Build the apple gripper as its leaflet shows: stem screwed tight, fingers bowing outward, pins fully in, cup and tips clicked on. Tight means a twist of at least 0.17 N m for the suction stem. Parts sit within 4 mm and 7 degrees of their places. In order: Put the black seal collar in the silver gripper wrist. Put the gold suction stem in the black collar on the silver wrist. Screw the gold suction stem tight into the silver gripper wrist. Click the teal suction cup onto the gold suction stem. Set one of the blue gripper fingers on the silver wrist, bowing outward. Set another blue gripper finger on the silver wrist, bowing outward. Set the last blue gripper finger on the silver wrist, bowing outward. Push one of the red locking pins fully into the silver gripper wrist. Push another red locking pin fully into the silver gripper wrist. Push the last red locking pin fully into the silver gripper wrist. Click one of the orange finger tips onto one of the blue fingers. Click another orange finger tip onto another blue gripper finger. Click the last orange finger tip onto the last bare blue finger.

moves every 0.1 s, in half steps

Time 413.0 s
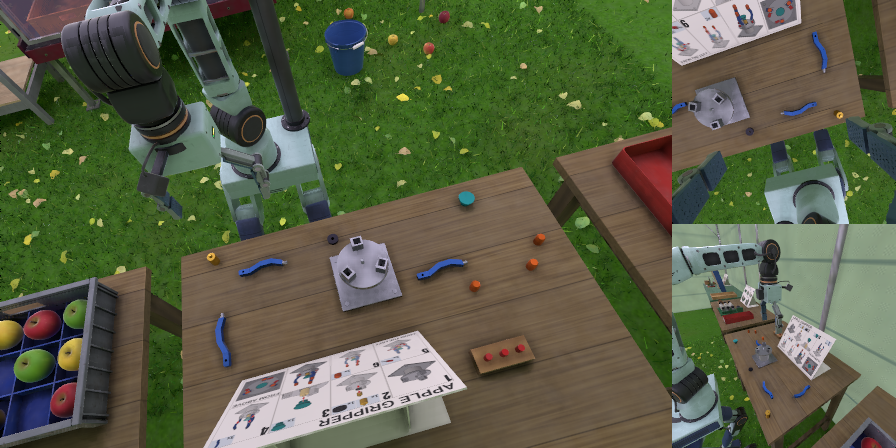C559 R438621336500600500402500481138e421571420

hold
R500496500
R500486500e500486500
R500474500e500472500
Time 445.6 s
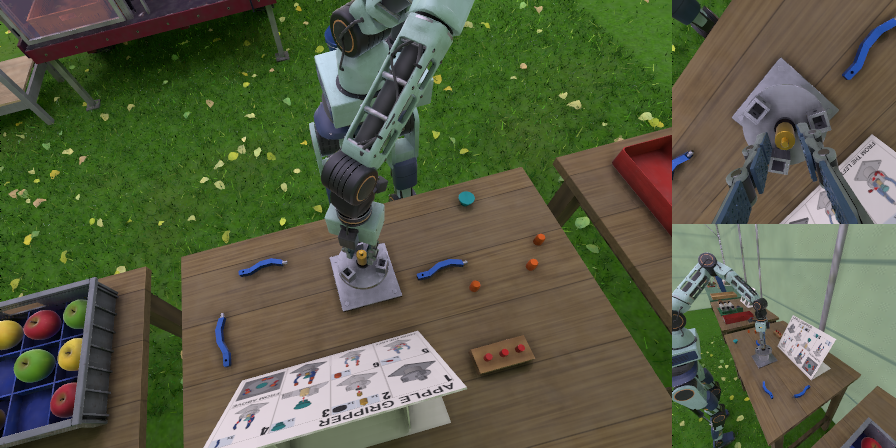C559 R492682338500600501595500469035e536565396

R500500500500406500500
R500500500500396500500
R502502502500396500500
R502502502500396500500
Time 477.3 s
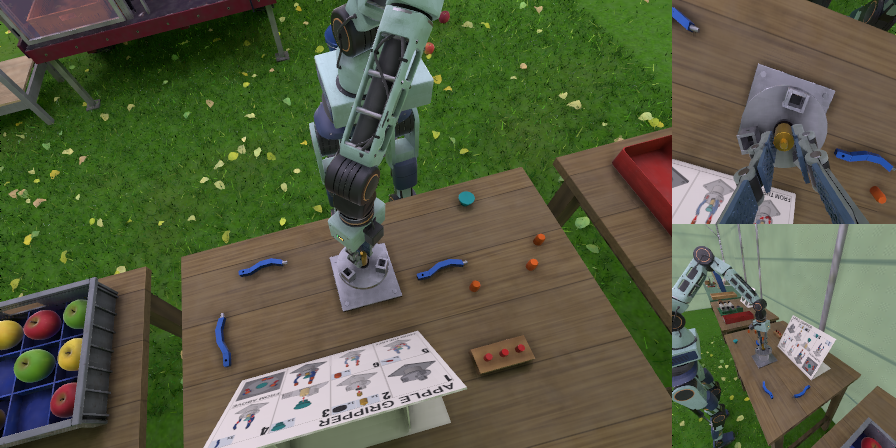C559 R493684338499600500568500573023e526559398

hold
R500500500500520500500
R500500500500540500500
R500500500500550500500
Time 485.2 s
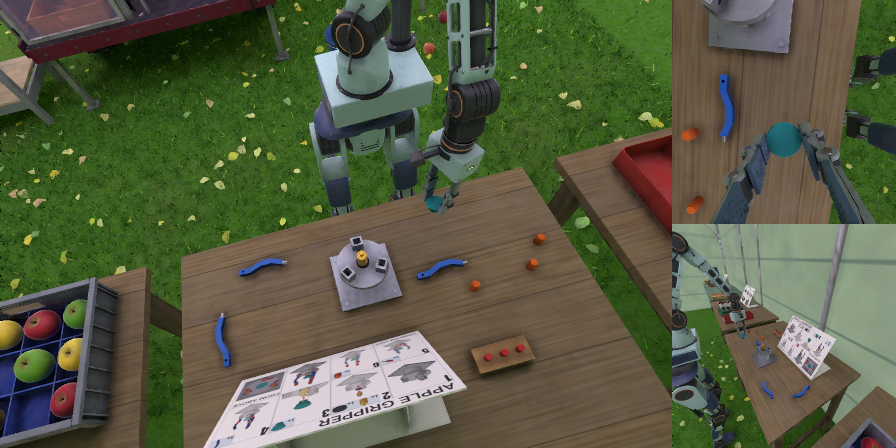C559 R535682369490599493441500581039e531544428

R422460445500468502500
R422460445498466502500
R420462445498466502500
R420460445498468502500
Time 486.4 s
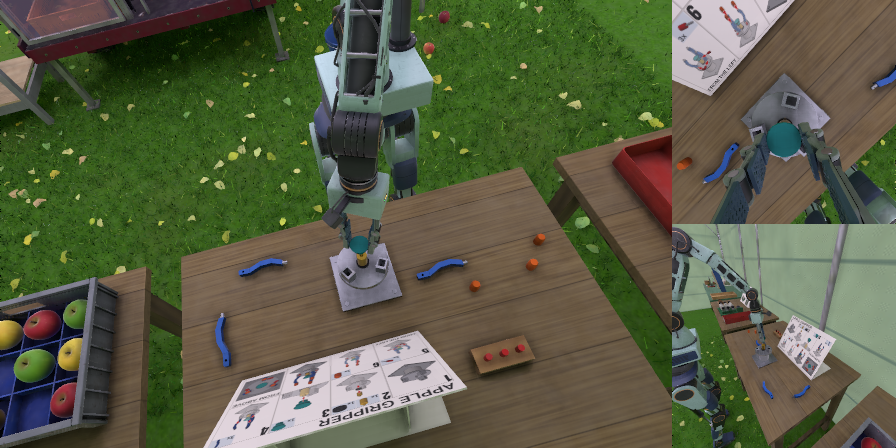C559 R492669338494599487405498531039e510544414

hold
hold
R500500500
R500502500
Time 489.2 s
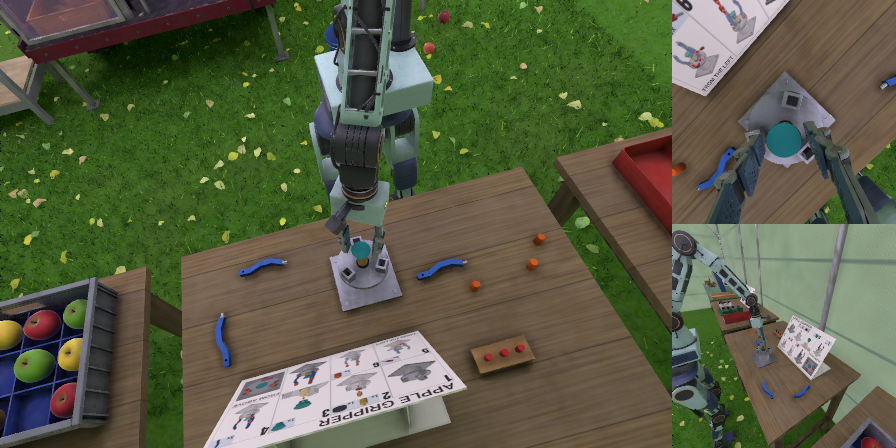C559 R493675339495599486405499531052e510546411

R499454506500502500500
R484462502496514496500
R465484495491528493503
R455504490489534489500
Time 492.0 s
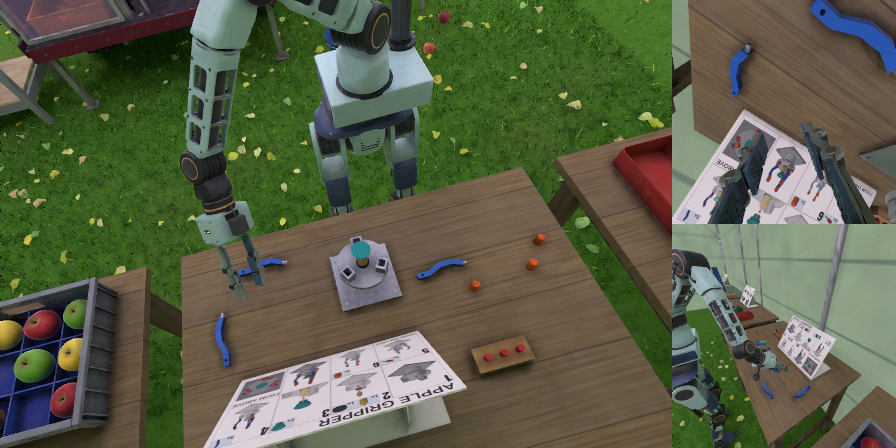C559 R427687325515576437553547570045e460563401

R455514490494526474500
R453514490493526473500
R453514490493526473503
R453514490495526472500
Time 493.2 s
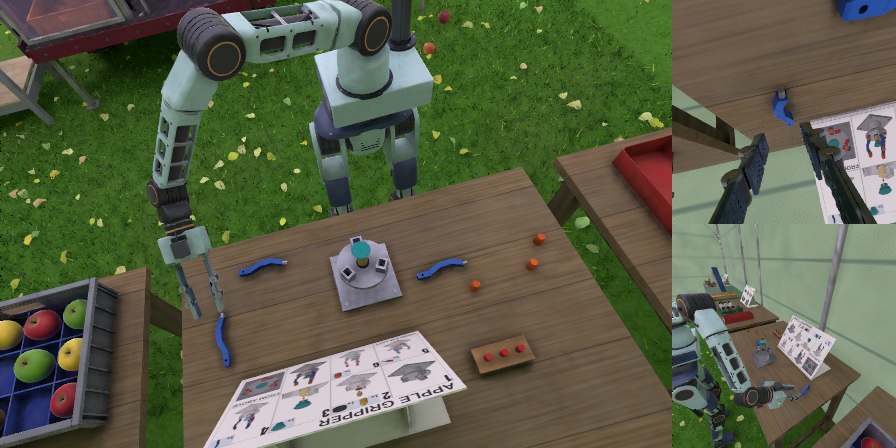C559 R399699317522558422596502529043e434592399

R495538484
R501522492500502500500
R502508498
hold
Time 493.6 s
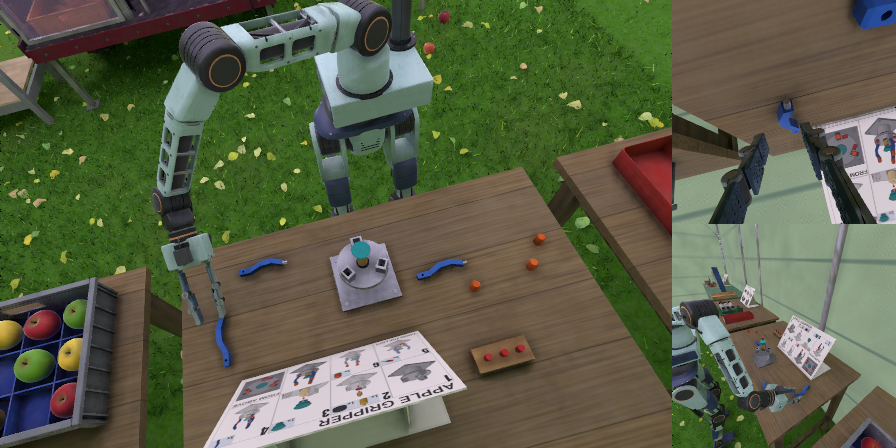C559 R399704315522557421596500527043e433598399

hold
R506512483500498500491
R511522467500498500487
R514528460
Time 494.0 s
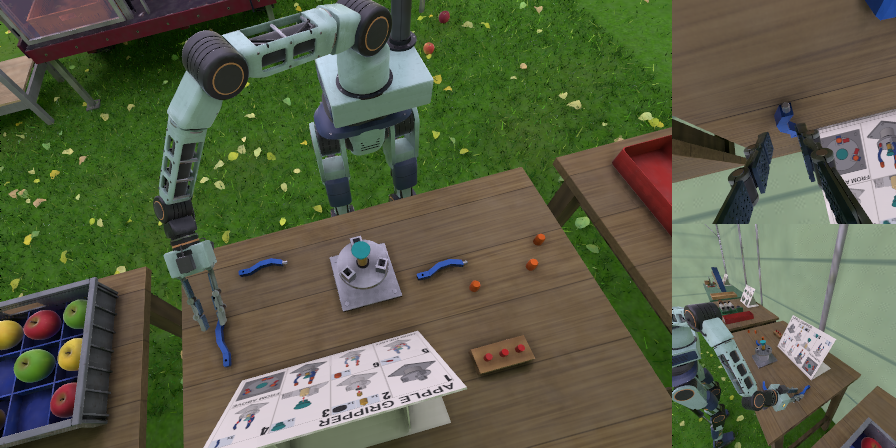C559 R400707310523557421596500528030e433601397

R511526465
R509524469
R508518475
R505510485
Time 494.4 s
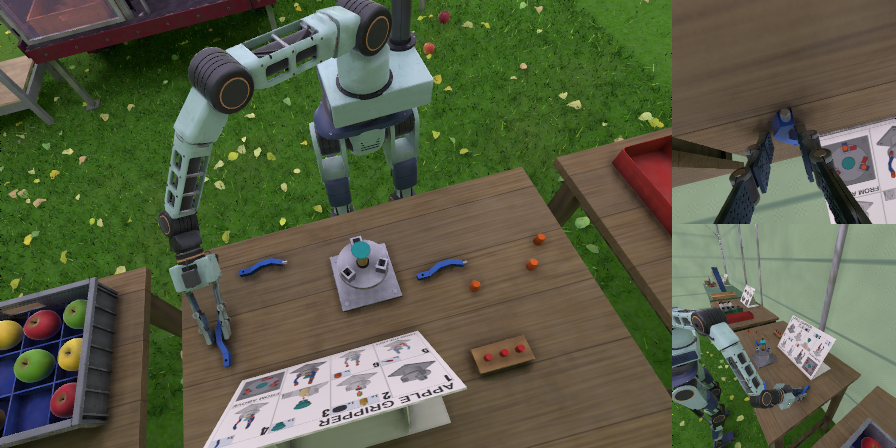C559 R402712304523557421596500528030e434606394

hold
hold
R500498500500500500470
hold
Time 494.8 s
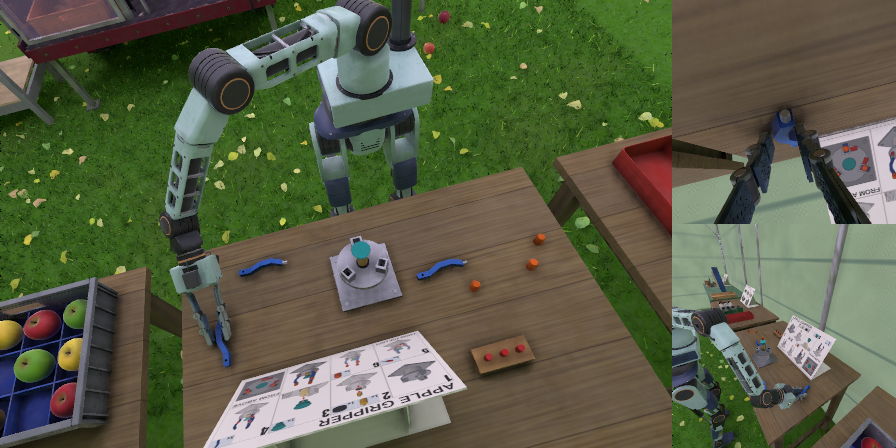C559 R402712304523557421596500527025e434607393

hold
hold
hold
hold
R500498500
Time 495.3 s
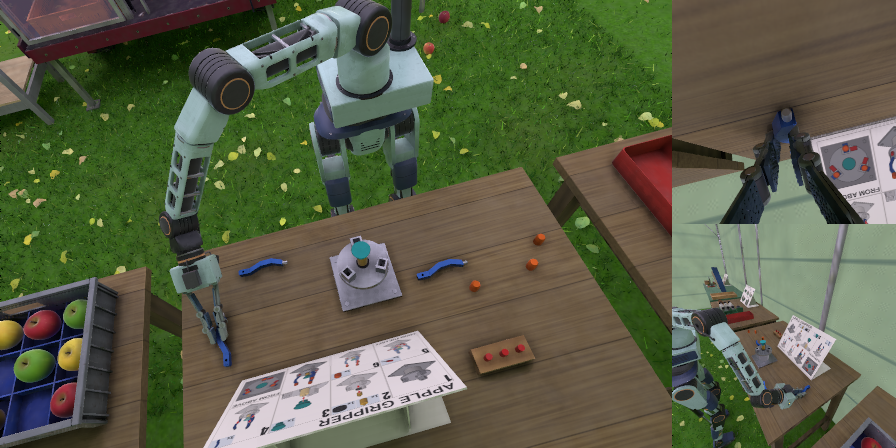C559 R402712304523557421596500527013e434607393

R498486500
R498472500
R500458500
R502454500e514464499
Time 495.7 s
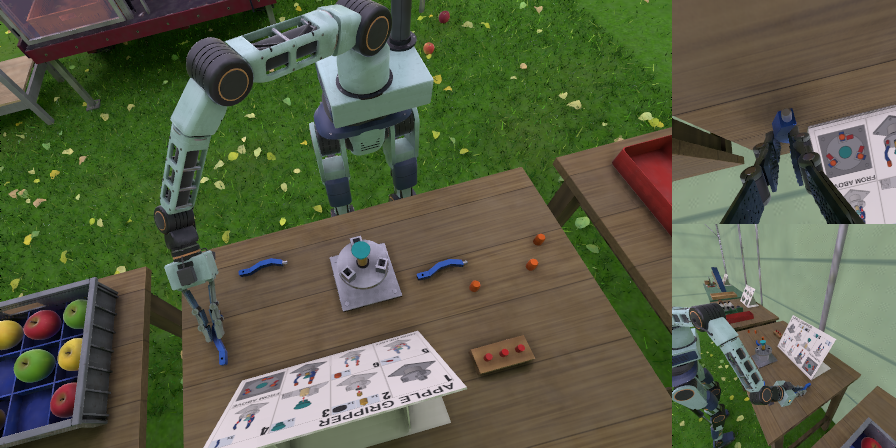C559 R402705304522557421596500527013e435602394

R500460500
R500472500
R500486500
hold
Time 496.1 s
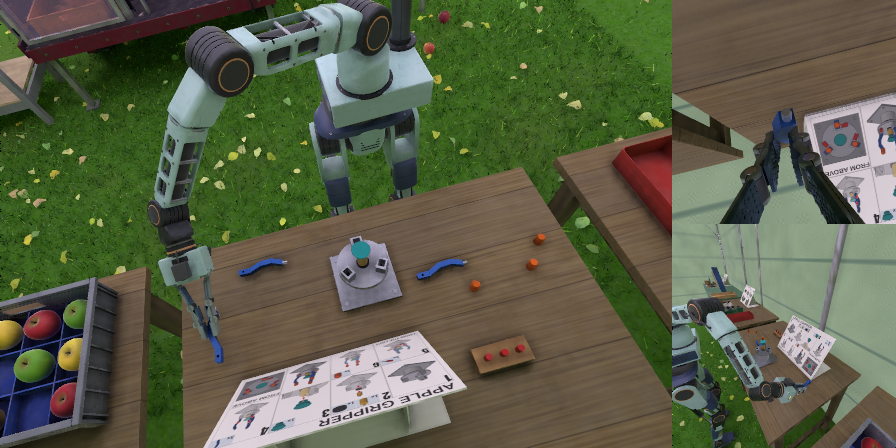C559 R402700304523558421596500527013e437597394

hold
R514492503505498506500
R531482507513498511500
R547474510524498516500
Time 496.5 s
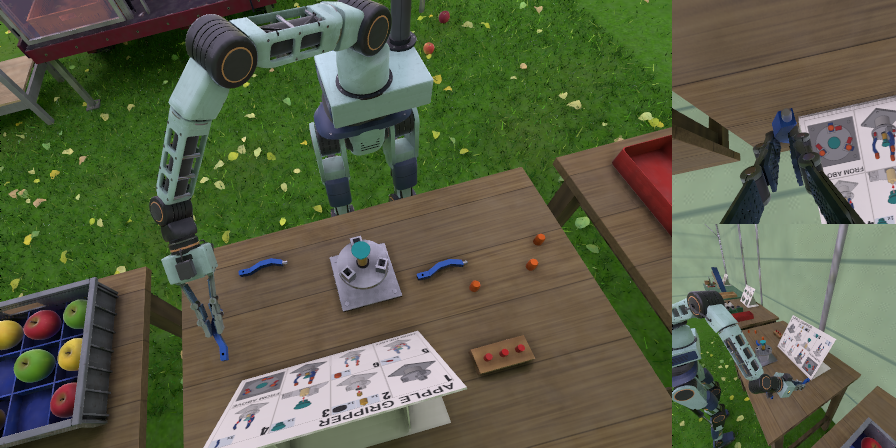C559 R407698305520563425596503528013e440592393

R559470512530494519500
R566466514532492521500
R568464516532492521500
R568466516534492521500
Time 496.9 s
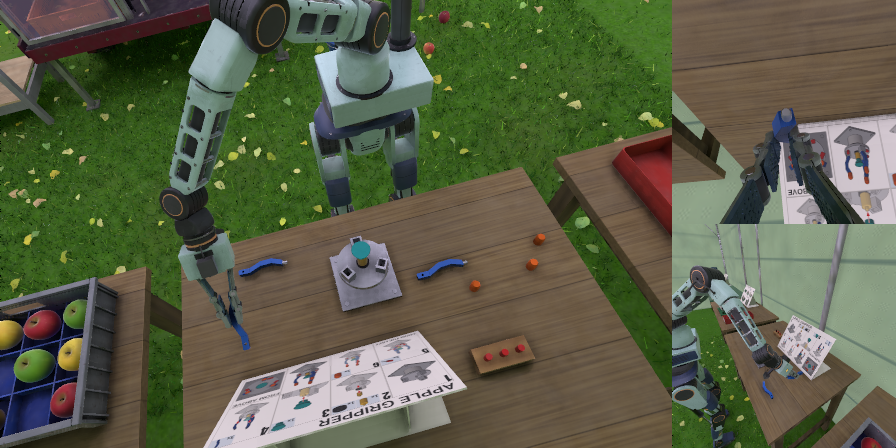C559 R421691309512581442593511535013e459575390

R566466516534494521500
R566464514534492519500
R566464514534492519500
R566466516536492519500
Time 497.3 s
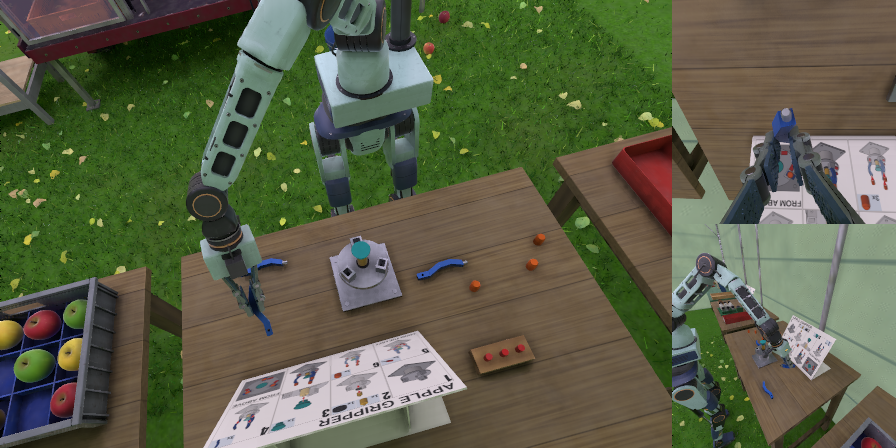C559 R435683312501593464589515543013e482566387

R566466516534492519500
R566464514534492517500
R566464514536492517500
R564466514538490516500
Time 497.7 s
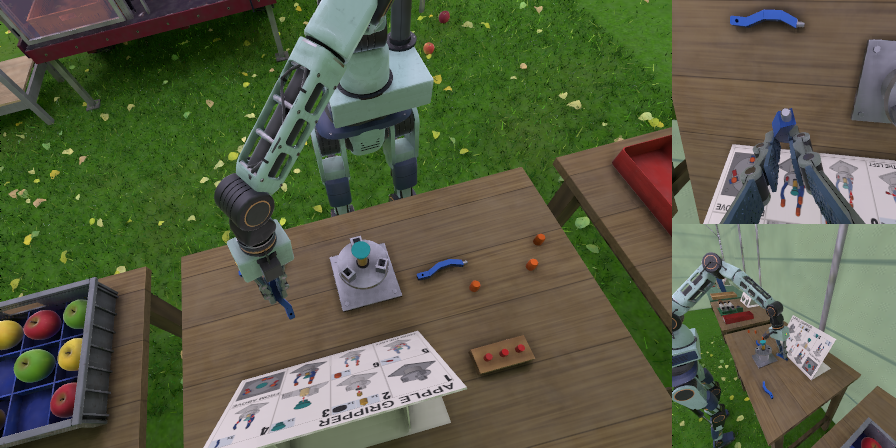C559 R449675316490599488584515552013e503565385

R566464516538490516500
R566464516536492515500
R566464516536492515500
R566464516538492515500
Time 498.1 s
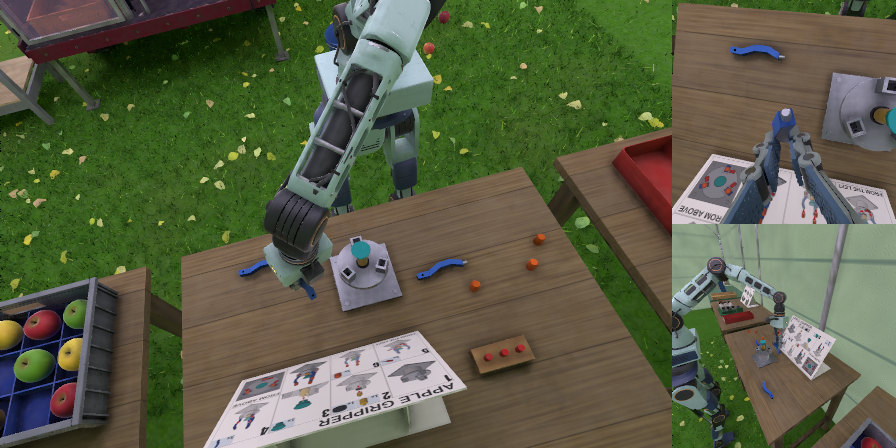C559 R463667320479597512579509561013e517570384

R566464516538492515500
R566466516537492513500
R566468516537492511500
R562486514537494509500
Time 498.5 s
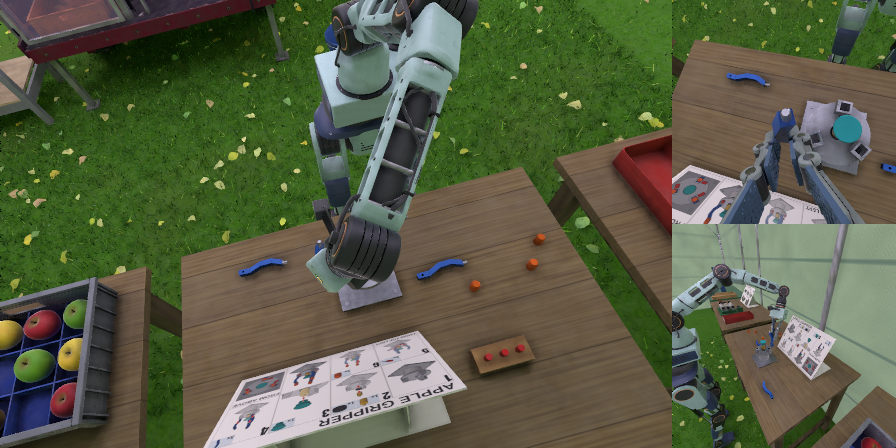C559 R478660323469588535574500567013e525578381

R553508513533496507500
R533530509521496506500
R515538505
R502526502502500500500
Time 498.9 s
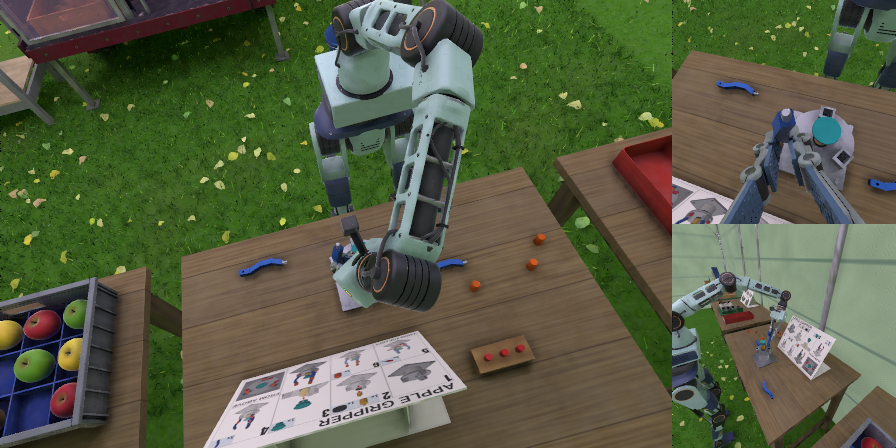C559 R484666325464582545573494568013e528587376

hold
hold
hold
R502510502
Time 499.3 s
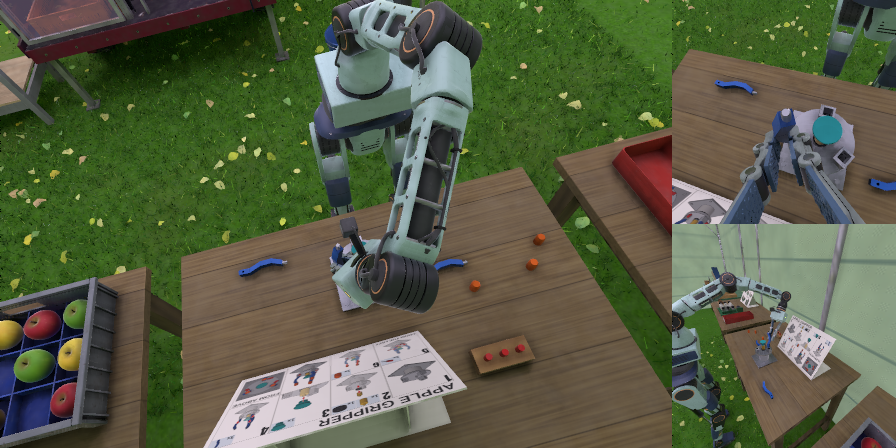C559 R484666325465582545573493568013e528588376

R504522502
R502522500
R500518498
R500520500
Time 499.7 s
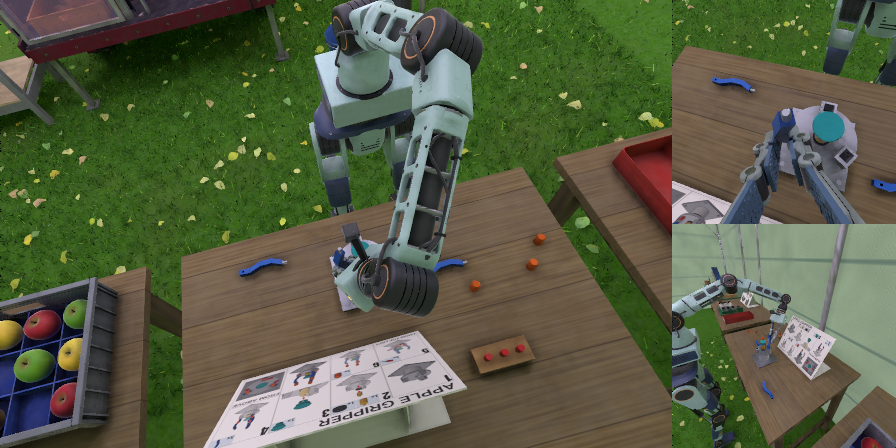C559 R484670325465582546573493568013e528590375

R500526500
R500526500
R500524500
R500514500
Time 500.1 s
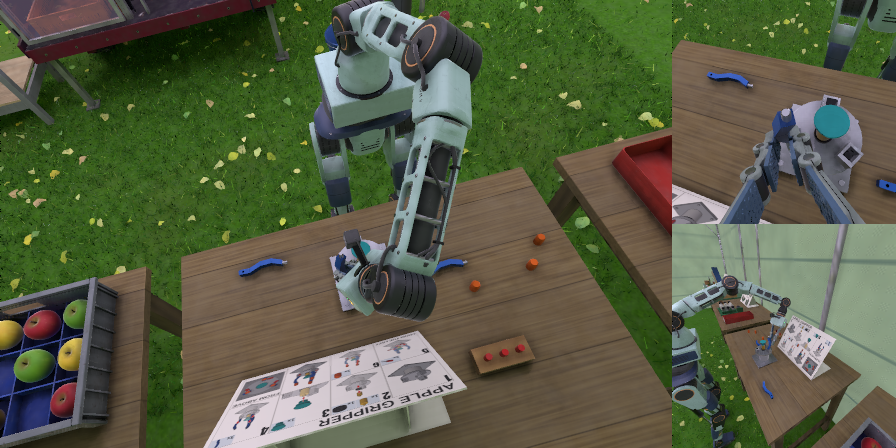C559 R484676325465582546573493568013e529592374

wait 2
R500502500
R500500500500500500515
R500500500500500500511
hold
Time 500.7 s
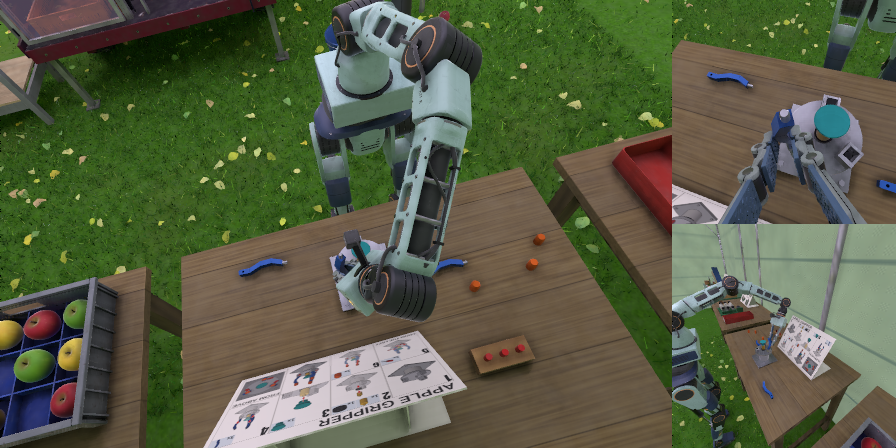C559 R484676325465582546573493568022e529593374

hold
hold
hold
R509480489
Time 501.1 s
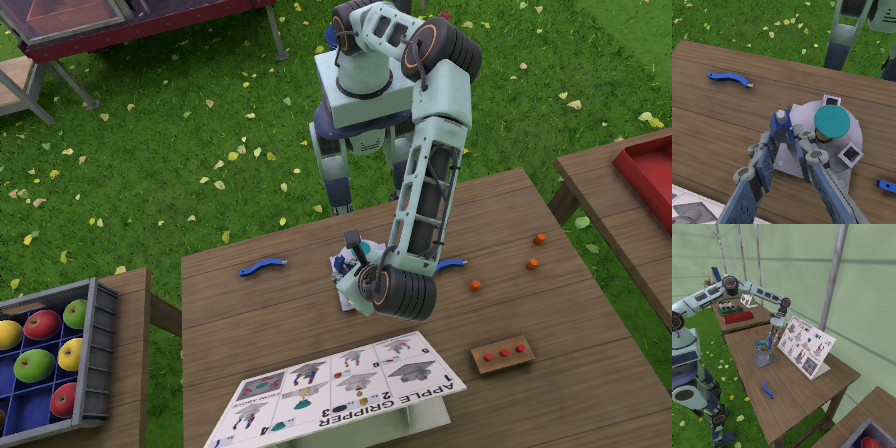C559 R484676325465582546573493568024e529592374

R516460480
R518436476
R516420478
R509410487
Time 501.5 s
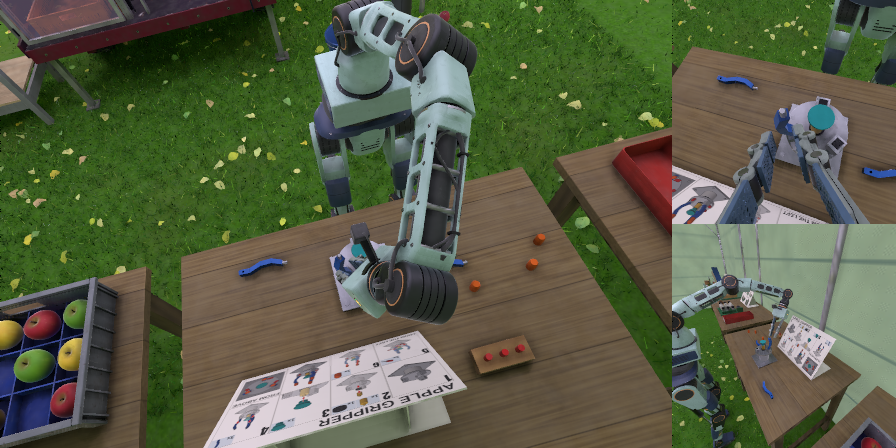C559 R488661320465582545573494568024e526591374

R502410496
R500428500
R500454500
R500478500
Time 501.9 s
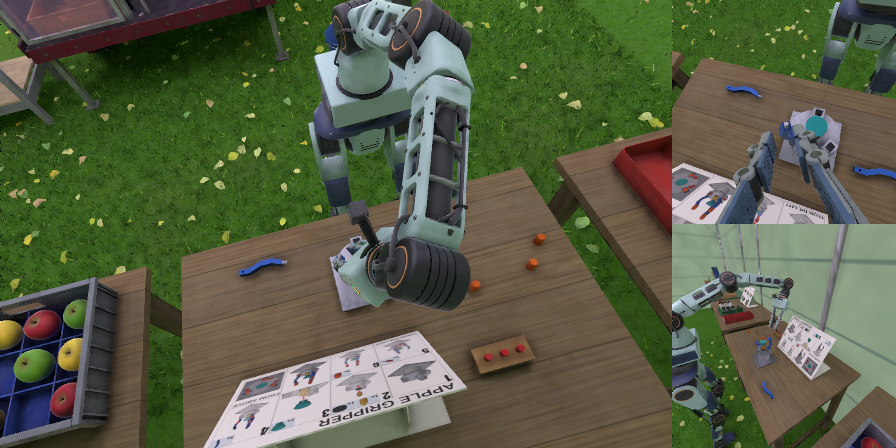C559 R488647320465582545573494568024e524587375

R500494500500500500500
hold
hold
B499500500
B493503500
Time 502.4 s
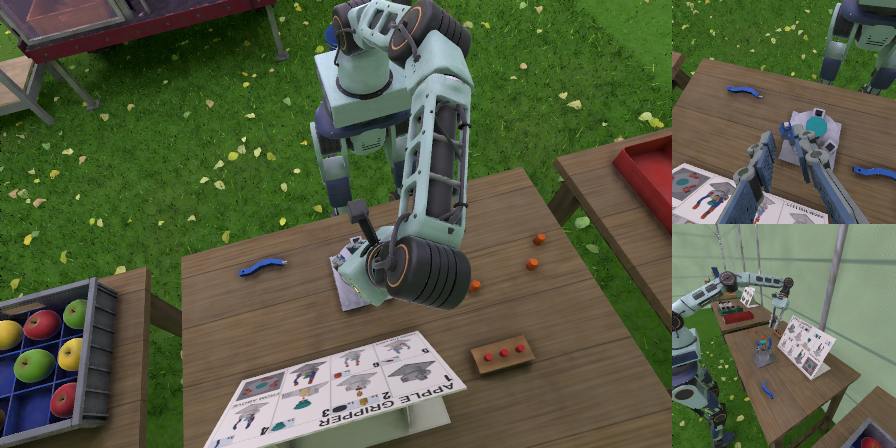C559 R488647320465582545573494568024e523586375

B480510500
R500498504 B467517500
B456522500
B450525500
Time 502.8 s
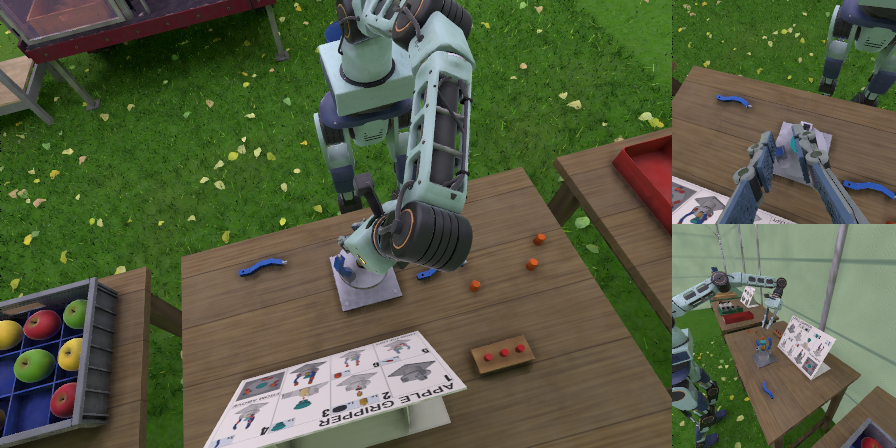C559 R491647333465582545573494568024e527586389

B449525499
B453523499
B462519500
B473514500
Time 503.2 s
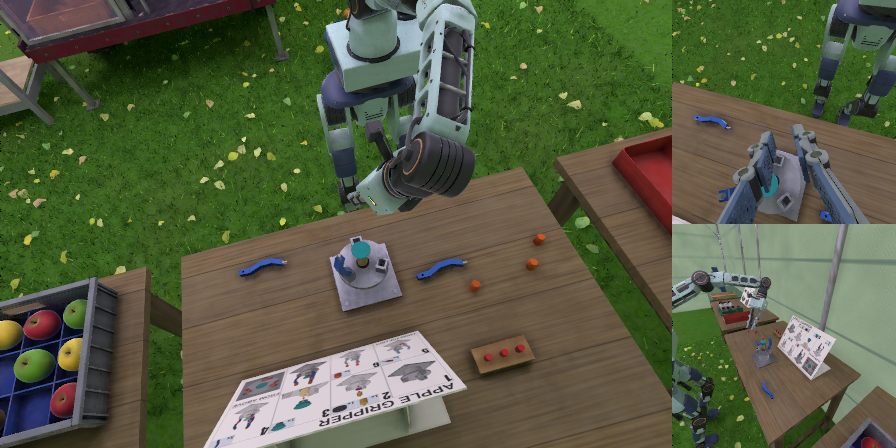C559 R495647354465582545573494568024e532586411

B486507500
hold
hold
hold
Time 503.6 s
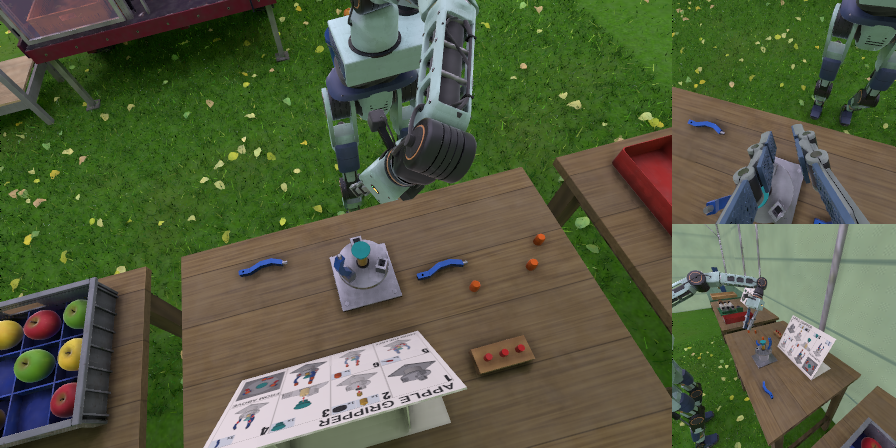C559 R497647359465582545573494568024e532586415

hold
hold
R500500500
hold
hold
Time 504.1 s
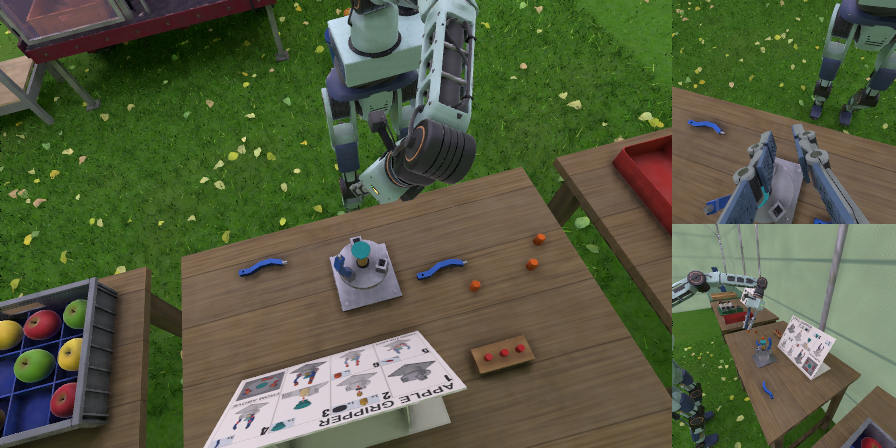C559 R497647359465582545573494568024e532586415

R496504500502492498500
R492508499503484494500
R488510499505478489500
R484512498507472487504
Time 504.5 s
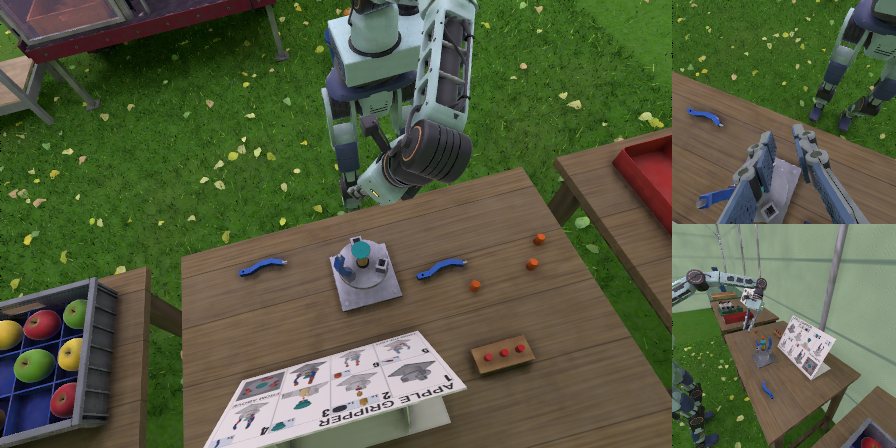C559 R495649359464583543563488577024e533585416

R482514498509468487500
R484514500509466489500
R482514500507466489500
R484514498507468487500
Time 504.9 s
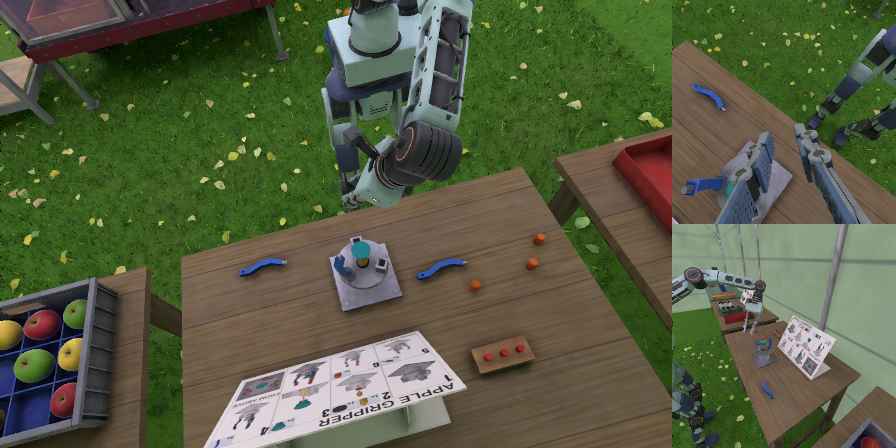C559 R491652359461583539540477589028e533582417

R484514498509468489500
R482514498509466489500
R482514498509466489503
R482514500509468491500
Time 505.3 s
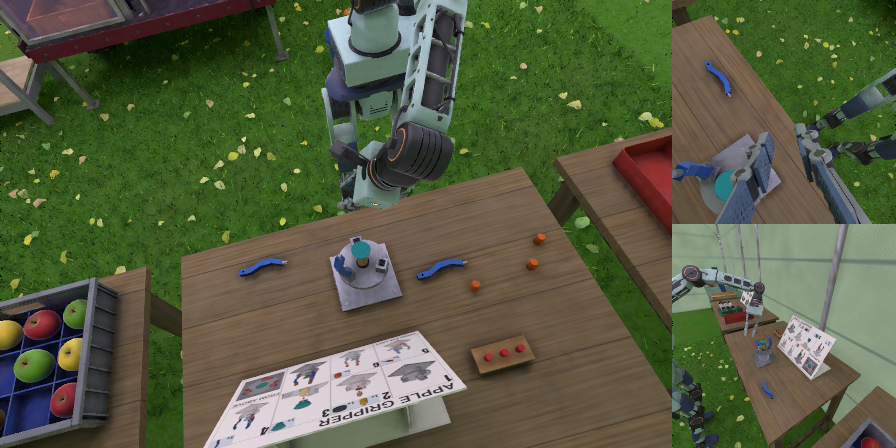C559 R487655358458584535515468594031e532579418

R482514498509468491500
R484514498509466491497
R482514500511466491500
R484514500511468491500
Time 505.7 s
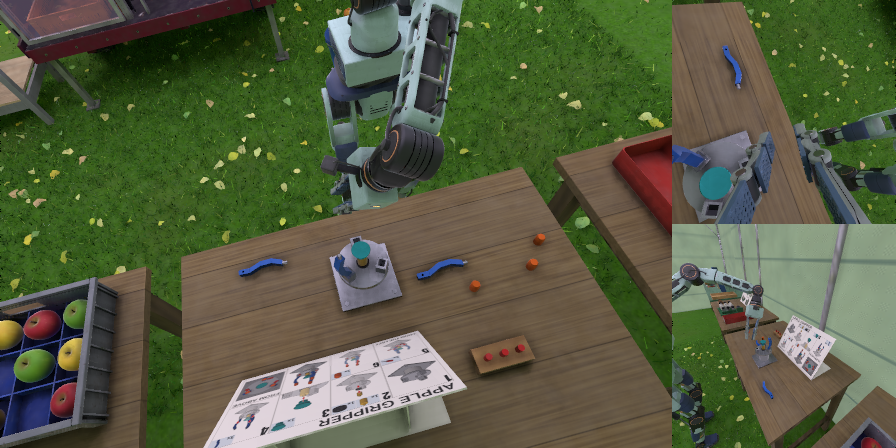C559 R483658358456584531489461591028e531577420

R484512498509468493500
R484514498509468493500
R484514498511466493500
R482514498511466493500
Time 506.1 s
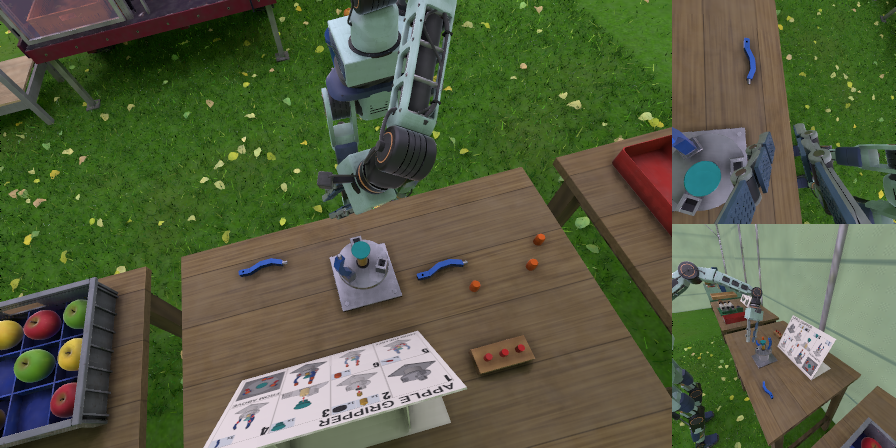C559 R479661357453584526464455582028e530575420

R482514500511468493505
R484514500511468493503
R482514498512468495500
R482514498514466495500
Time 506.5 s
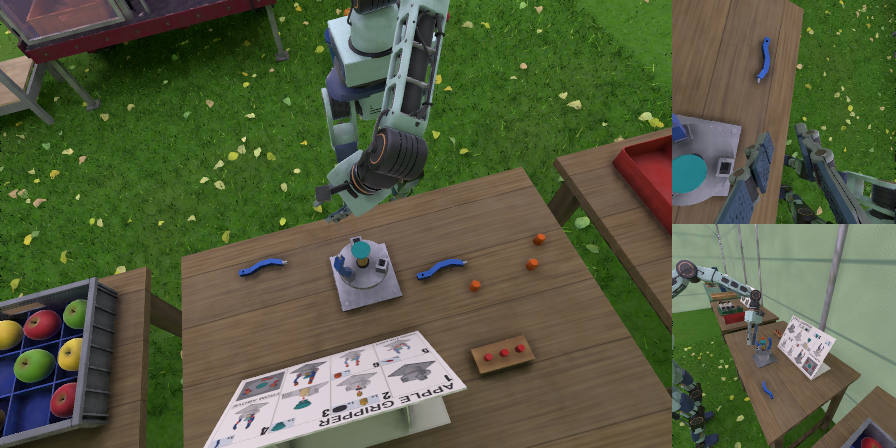C559 R475664357451584522444450566031e528573421

R484514500514466495500
R484514498512466495500
R484514498514468497500
R482512500514468497504
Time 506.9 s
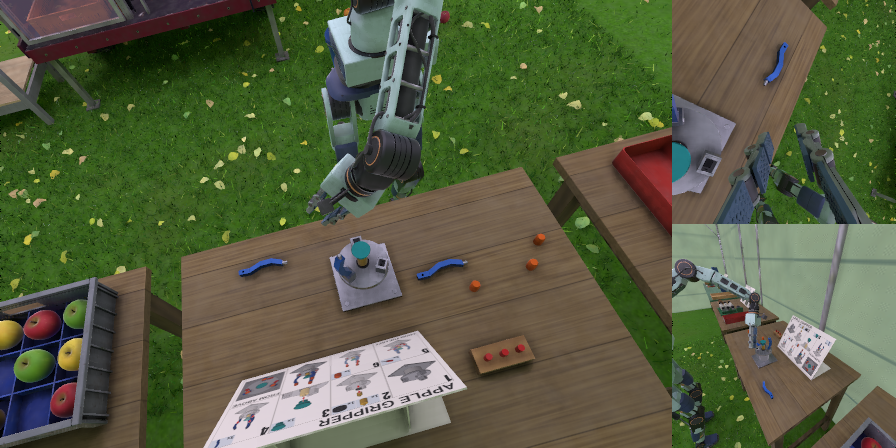C559 R472667357448584518428446544031e526572421

R482516500514468497500
R482514498514468497500
R482514498514466497500
R486512499512470497500
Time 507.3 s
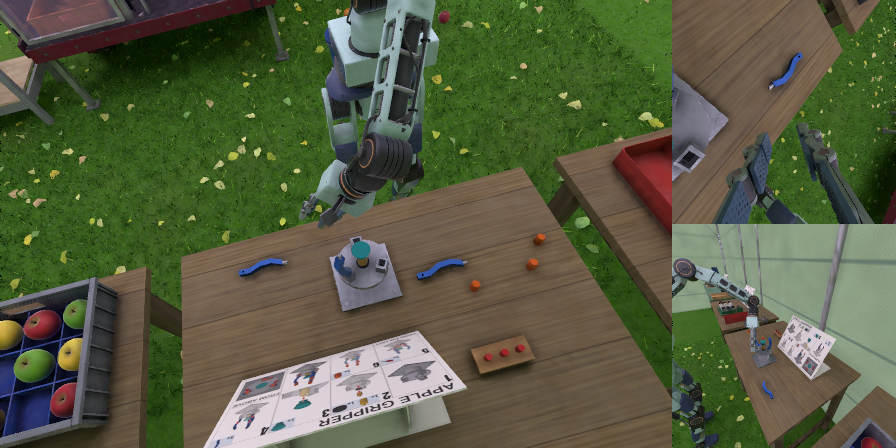C559 R468670356446583514420444522035e524571422

R492508501508482499500
hold
R500500498500498500503
hold
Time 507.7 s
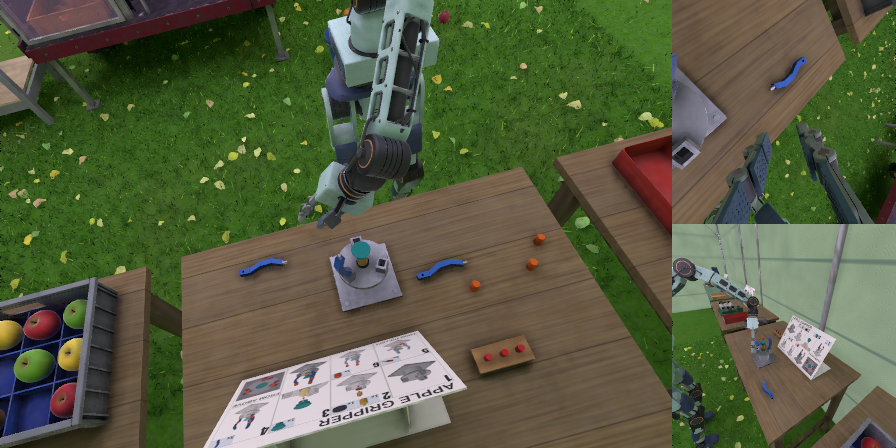C559 R467671356445583512418444513037e523571422

hold
R500500500500502500495
hold
hold
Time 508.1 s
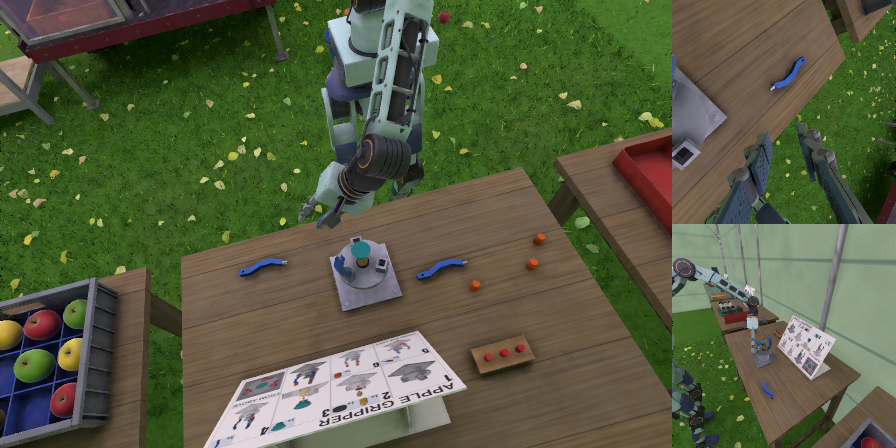C559 R467671356446583513418444513033e523571422

hold
R492506501506486499500
R484512500512472499500
R482514500516466498500
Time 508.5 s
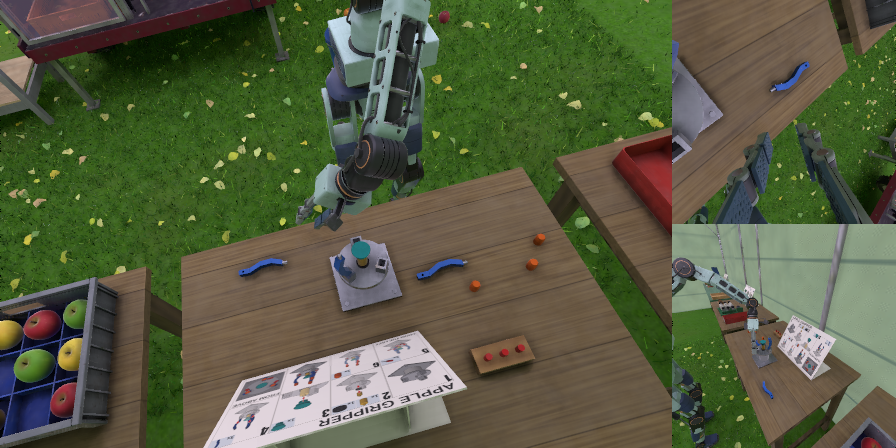C559 R465673356444582511417444499033e522570422

R484514498516466500505
R484514498516468500500
R482516500516468500500
R482514500516468500500
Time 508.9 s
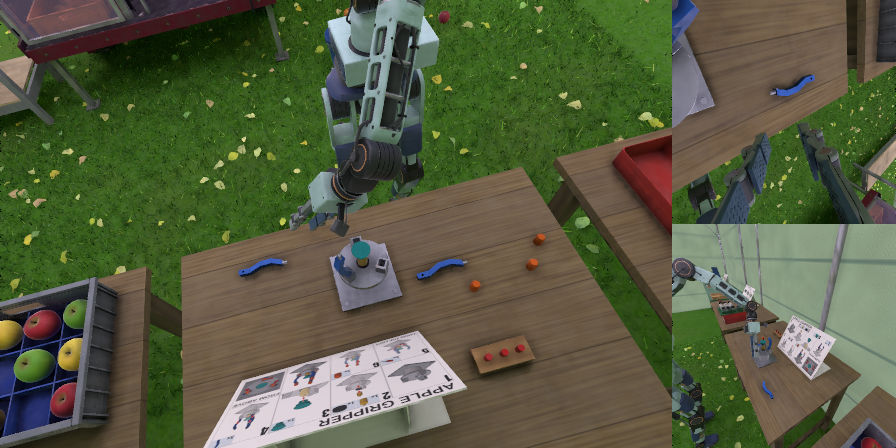C559 R461676356442581506421446472038e520570422

R482514498516468500500
R484514498516468500500
R484516498516468502500
R482514500516468502503
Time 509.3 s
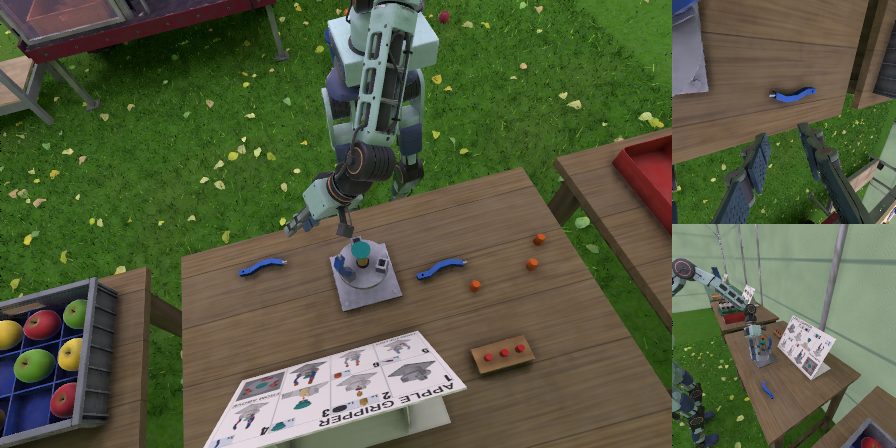C559 R458679355440580502432450447038e518571421

R482514500516468502500
R482512498516468502500
R484514498518470502497
R484514498518470504500
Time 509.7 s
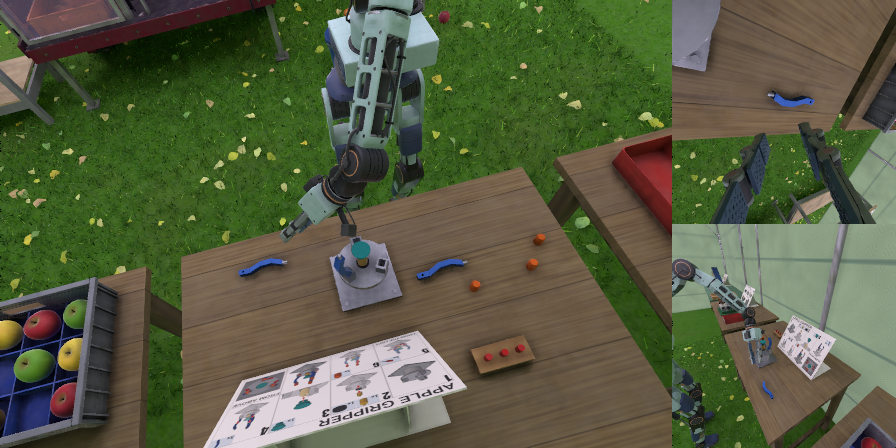C559 R454682355438578498448457426038e516571421

R484514498516470504500
R484514500516468504500
R482514500518468504500
R482514500519470506500
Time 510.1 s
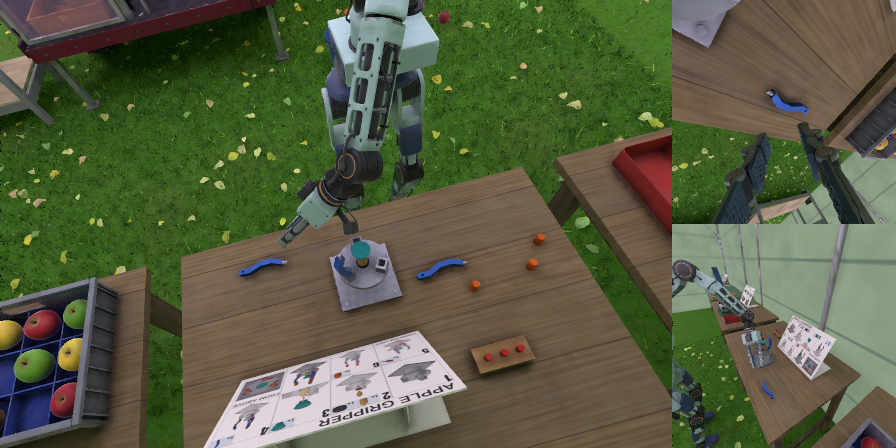C559 R450685354436577494466465413038e515572420

R482514500519470506500
R484514498519470506505
R482514498519472506503
R484514498519472506500
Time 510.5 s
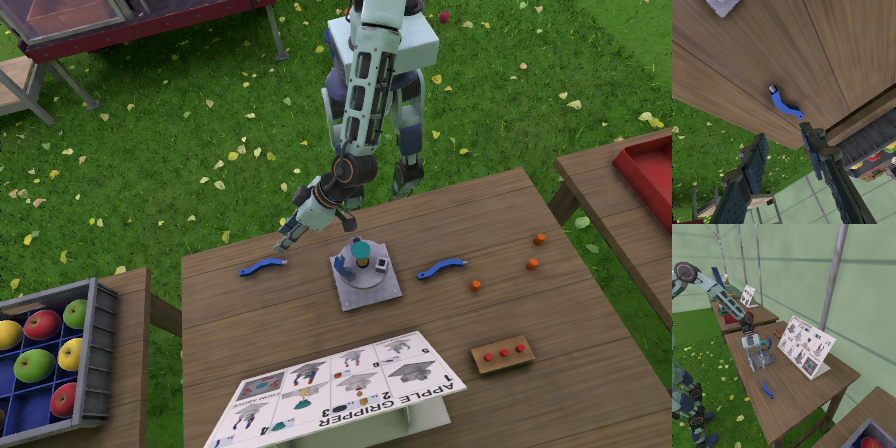C559 R446688354434574490491479403043e514574419

R484514500519470506500
R484514500519470508500
R482516500519472508500
R480530496519474508500
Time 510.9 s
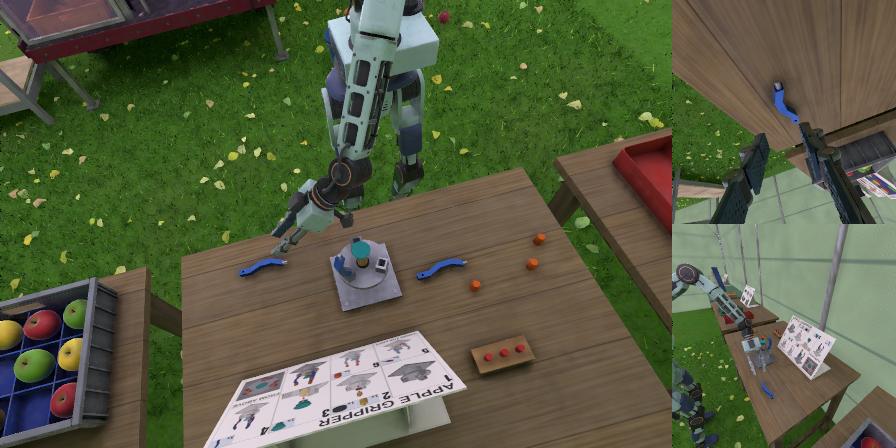C559 R442692353432572486514494401041e513576417

R476542496517478506500
R480546496508486503500
R486540497502494502500
R494524499
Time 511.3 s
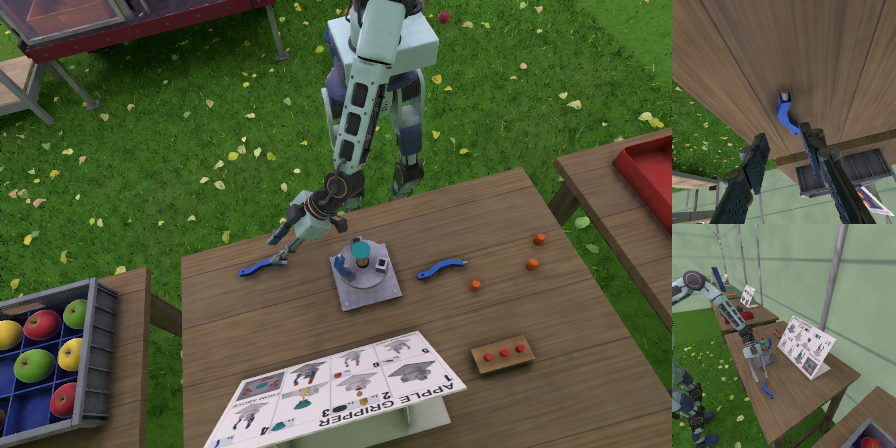C559 R439701353431571484522500402041e512583413

hold
hold
hold
R488516497500500500493
R473532493500500500489
